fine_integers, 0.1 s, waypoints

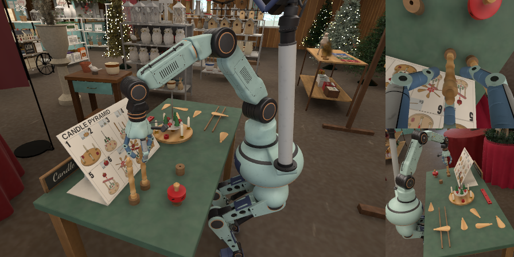R 448 288 159, 0 -1 -100, 47 88 -1, 40, tips 0 -28 147, 24 14 146, -25 14 147. Base. Camera 240 936 624, 3 -88 -47, -100 -4 2
44762,28800,15934,7594,30465,-112,3983,0,-2792,14663,2399,1382,14641,-2453,1376,14701,0,0,0

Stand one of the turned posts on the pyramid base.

44803,28722,13844,7729,30396,22,3978,0,-2801,14662,2411,1380,14636,-2466,1374,14696,-32,36,0
